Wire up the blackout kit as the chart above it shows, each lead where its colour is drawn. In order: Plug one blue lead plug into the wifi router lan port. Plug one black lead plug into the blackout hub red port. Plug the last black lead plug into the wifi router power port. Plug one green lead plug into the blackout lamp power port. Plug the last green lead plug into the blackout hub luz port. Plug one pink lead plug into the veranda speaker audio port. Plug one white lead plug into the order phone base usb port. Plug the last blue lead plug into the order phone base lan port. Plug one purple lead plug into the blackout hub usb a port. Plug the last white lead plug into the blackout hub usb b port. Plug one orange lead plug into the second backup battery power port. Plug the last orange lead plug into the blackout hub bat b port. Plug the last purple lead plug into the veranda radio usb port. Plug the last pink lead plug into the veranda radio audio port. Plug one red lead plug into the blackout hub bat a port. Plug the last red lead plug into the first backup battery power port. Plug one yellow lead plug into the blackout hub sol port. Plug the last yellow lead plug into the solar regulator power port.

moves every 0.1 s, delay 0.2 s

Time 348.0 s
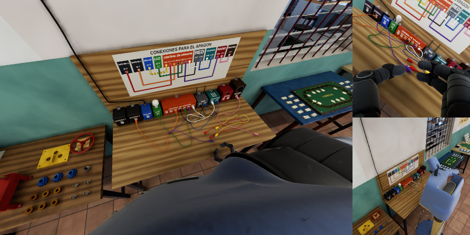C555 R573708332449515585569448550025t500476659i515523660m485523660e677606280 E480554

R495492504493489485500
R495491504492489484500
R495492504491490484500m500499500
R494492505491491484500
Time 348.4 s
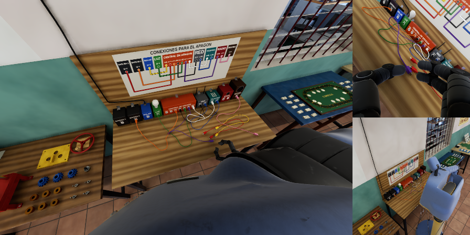C555 R572706333443534575548440564025t500476659i515523660m485523660e680587292 E480554

R493493505490491484500
R493494506489492484500
R492495506488493484500
R491496506488493485500
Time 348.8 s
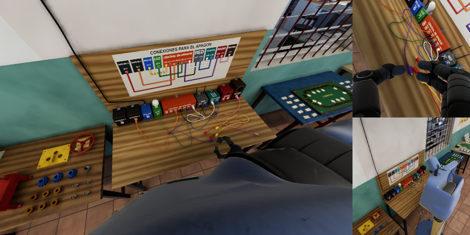C555 R569704336446559560523442578025t500476659i515523660m485522660e680568302 E480554

R491497507488494485500
R491498507488495485500
R491499506488496486500
R491500506488496487500
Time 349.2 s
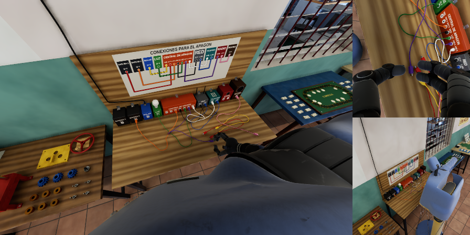C555 R566704338457579544504453588025t500476659i515523660m485522660e679557307 E480554

R492501506489497488500
R493501506490498489500
R493501506490499490500
R492502505490500491500
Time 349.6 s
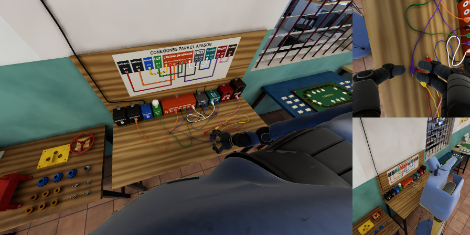C555 R564705340469589532494465593025t500476659i515523660m485522660e679559308 E480554

R492503505490500490500
R492503506491500490500
R491503507490500490500
R491504506490501489500e475563520
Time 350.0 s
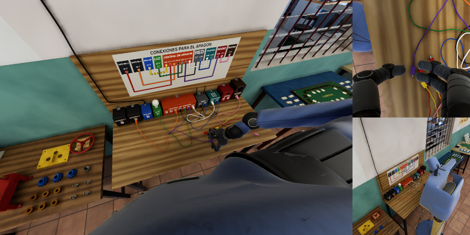C555 R561707343482597518489480597025t500476659i515523660m485522660e676578309 E480554

R491505506489501489500e468562525
R491507506490501490500e467552527
R492511504492501491500e471537527
R494510501495501494500e480520520
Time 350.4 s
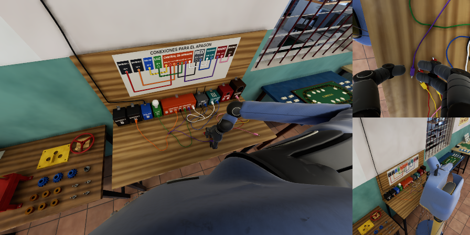C555 R559709346493600506488493599025t500476659i515523660m485522660e665601318 E480554

R496505499
hold
hold
hold
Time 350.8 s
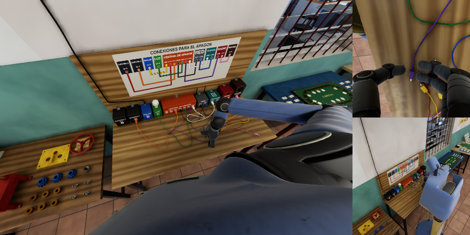C555 R558712346499600500489500599025t500476659i515523660m485522660e661606323 E480554

hold
hold
R499499498
hold
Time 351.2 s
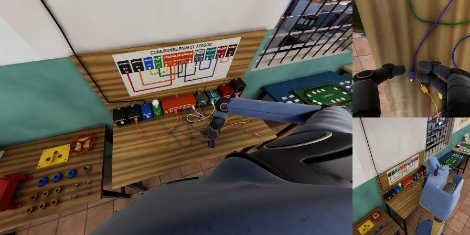C555 R558712346500600500489500599025t500476659i515523660m485522660e660607323 E480554

R499499498
hold
hold
R499510499500500499500e500498502
R499520499e498499503
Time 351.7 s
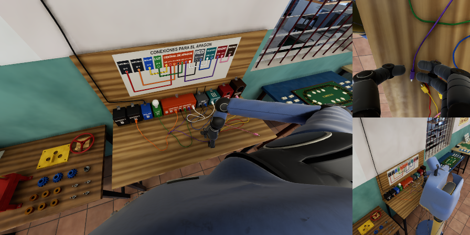C555 R558712346500600500489500599025t500476659i515523660m485522660e660607323 E480554

R499522500e499500501
R499518499e501502497
R499512499
R500507497
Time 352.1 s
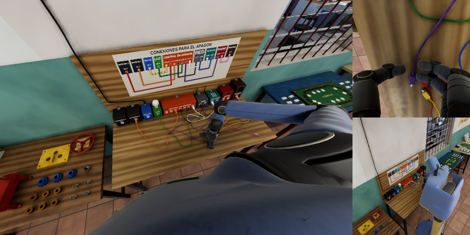C555 R558720346501600500489500599025t500476659i515523660m485522660e658609324 E480554

R500503493500497500500
R499500488500492500500
R499499484500487500500
R499499483500483500500m500501500
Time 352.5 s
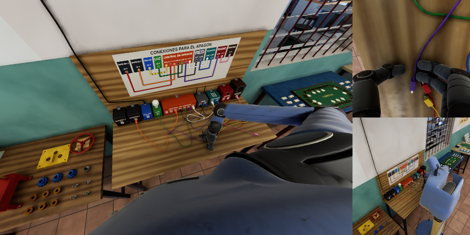C555 R558724344501600500483500599024t500476659i515523660m485522660e659610323 E480554

R498499483500482500500
R498499483500482501500
R499499485500484501500
R499499490500488500500
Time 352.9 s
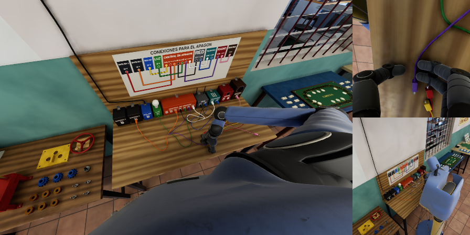C555 R557724338501600500462500592025t500476659i515523660m485523660e660609322 E480554

R496498498500493500500
R494496504
R498489505500498500500
R504481503500496500500
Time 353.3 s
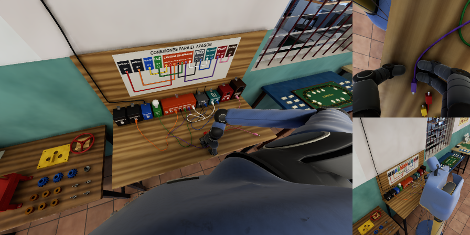C555 R556723336500600500448500585025t500476659i515523660m485523660e659610322 E480554

R509476503500495500500
R510477504500494500500
R506485503
R501494500
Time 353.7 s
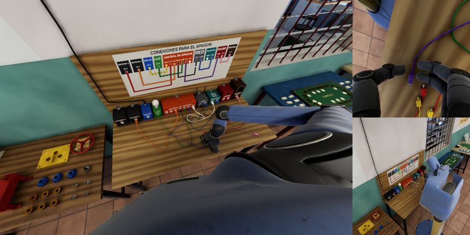C555 R559715338500600500442500581025t500476659i515523660m485523660e662603322 E480554

R500498499500500499500
hold
R499499499
R500500500500501500500
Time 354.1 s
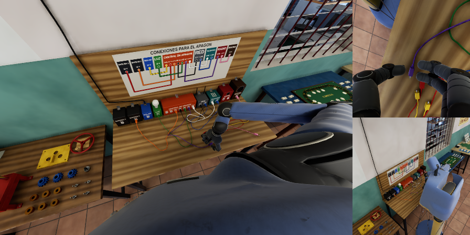C555 R560713338500600500441500581025t500476659i515523660m485523660e662602323 E480554

R507506509500509500500
R513513516500516500500
R510515512500512500500
R503513504
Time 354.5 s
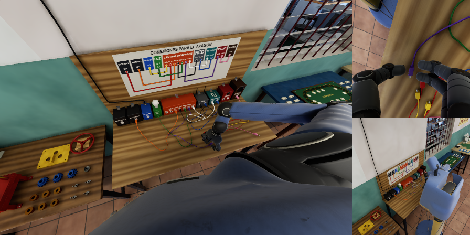C555 R563717342500600500451501587025t500476659i515523660m485523660e664601322 E480554

R499508500
R498504499
R498501500
R498499502
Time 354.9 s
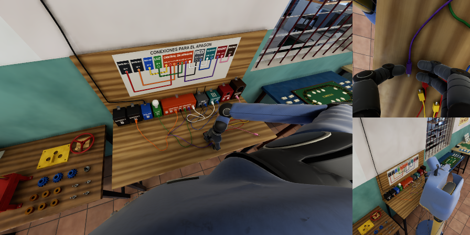C555 R564721344500600499454501589025t500476659i515523660m485523660e663602321 E480554

R498498503
R498498502
R497497502
R497497502
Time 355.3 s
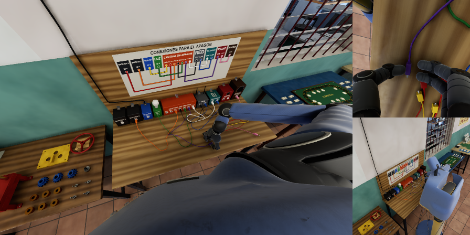C555 R563721345500600500454500589025t500476659i515523660m485523660e663603321 E480554

R498497502
R498498502
R497498502
R497498502
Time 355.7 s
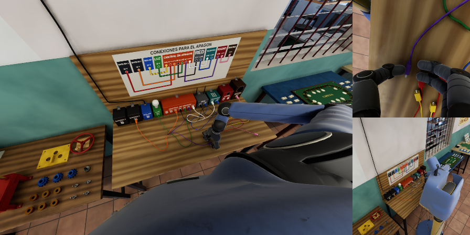C555 R562720346500600500454500589025t500476659i515523660m485523660e662603322 E480554

hold
hold
hold
hold
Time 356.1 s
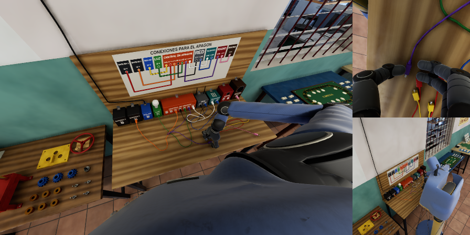C555 R562720347500600500454500589025t500476659i515523660m485523660e662604323 E480554

R492492497500506500500t500504500i500496500m500496500
R484486495500512500500t500502499i500499500m500499500e494499511
R475489494500519500500t500505498i500497499m500496499e486505518
R468495494500525500500t500500499i500499500m500499500e480517518
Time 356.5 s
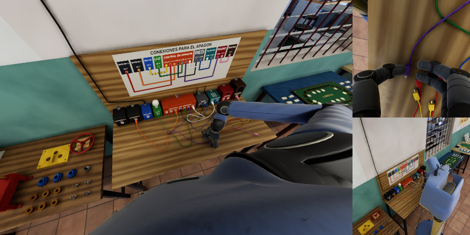C555 R559718346500600500462500593020t500478659i515521660m485521660e660604325 E480554

R466499493500526499500t500503499i500496499m500496499e476525517
R471503495500523499500t500500501i500498500m500499500e477519517
R477506496500518499500t500501500m500498500e482511516
R487504497500510500500t500498501i500501501m500501501e491504508
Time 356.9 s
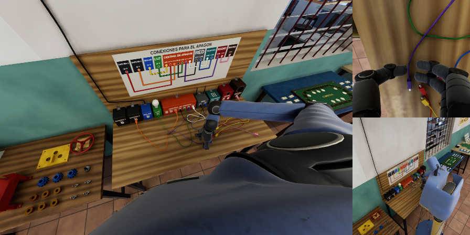C555 R545718344500600500501500600016t500480658i515518659m485518659e650613333 E480554

R495500497t500500501i500500501m500500501e499498502
R499498498500501500500t500500501e503497499
hold
hold
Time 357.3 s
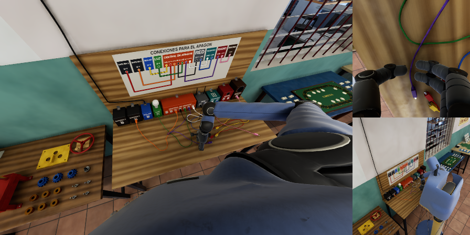C555 R543719344500600500507500600016t500480659i515519660m485518660e647614336 E480554

R499506500e502495501
R499513500e502493503
R499513500e502495502
R500509499
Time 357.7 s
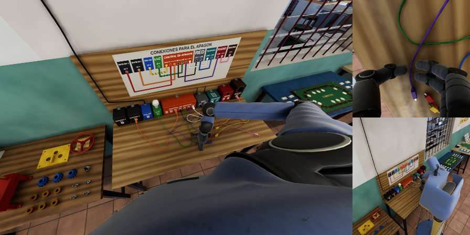C555 R542722344500600500507500600016t500480659i515519660m485518660e646614337 E480554

R500504498
hold
Rm500501500
hold
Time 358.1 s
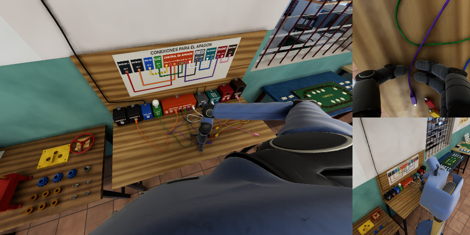C555 R543724345500600500507500600016t500480658i515518660m485518659e646614338 E480554

Rt500503501i500496501m500496501
Rt500504501m500496501
Ri500496501m500496501
Rt500504500i500495500m500495500
Ri500495500
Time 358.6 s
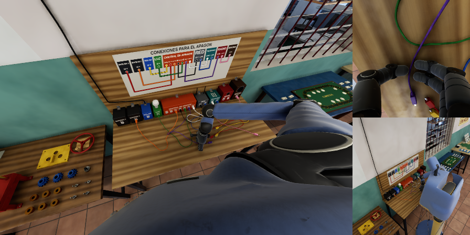C555 R543724345500600500507500600008t500484658i515514660m485514660e647613337 E480554

Rt500503500i500495500m500496500
Rt500503501i500496501m500496501
Rt500503501i500496501m500496501
Rt500503501i500496501m500496501
